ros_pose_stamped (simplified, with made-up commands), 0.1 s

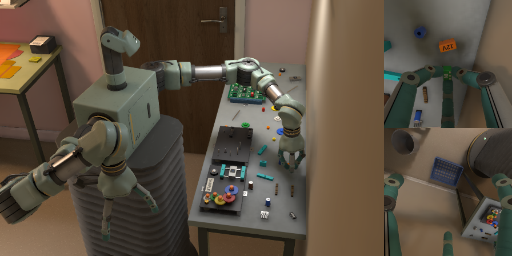R 285 -444 321, 0 0 -100, 0 100 0, 142, tips 0 -82 147, 71 41 147, -71 41 147. L 604 196 41, 9 -6 -99, 71 70 3, 14, tips 0 14 147, 14 -8 147, -13 -8 147. Base. Camera 788 -1107 1164, -33 74 -59, 92 38 -4
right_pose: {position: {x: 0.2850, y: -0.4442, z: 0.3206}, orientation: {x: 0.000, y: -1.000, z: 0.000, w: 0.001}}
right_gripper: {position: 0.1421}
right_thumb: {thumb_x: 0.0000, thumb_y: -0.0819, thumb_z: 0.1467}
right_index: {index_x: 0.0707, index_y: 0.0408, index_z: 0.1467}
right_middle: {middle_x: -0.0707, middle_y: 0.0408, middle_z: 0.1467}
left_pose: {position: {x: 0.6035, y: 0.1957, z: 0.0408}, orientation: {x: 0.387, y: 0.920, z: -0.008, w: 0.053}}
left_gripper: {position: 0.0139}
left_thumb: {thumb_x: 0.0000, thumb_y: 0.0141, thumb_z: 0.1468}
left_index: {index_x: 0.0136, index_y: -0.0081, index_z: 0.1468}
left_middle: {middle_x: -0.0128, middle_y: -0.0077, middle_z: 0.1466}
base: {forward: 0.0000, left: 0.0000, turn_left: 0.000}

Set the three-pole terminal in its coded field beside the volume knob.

right_pose: {position: {x: 0.2851, y: -0.4442, z: 0.3205}, orientation: {x: 0.000, y: -1.000, z: 0.000, w: 0.001}}
right_thumb: {thumb_x: 0.0000, thumb_y: -0.0818, thumb_z: 0.1467}
left_pose: {position: {x: 0.6035, y: 0.1957, z: 0.0431}, orientation: {x: 0.387, y: 0.921, z: -0.008, w: 0.053}}
left_gripper: {position: 0.0003}
left_thumb: {thumb_x: 0.0000, thumb_y: 0.0081, thumb_z: 0.1438}
left_index: {index_x: 0.0069, index_y: -0.0035, index_z: 0.1436}
left_middle: {middle_x: -0.0065, middle_y: -0.0040, middle_z: 0.1437}
base: {forward: 0.0000, left: -0.0001, turn_left: 0.000}
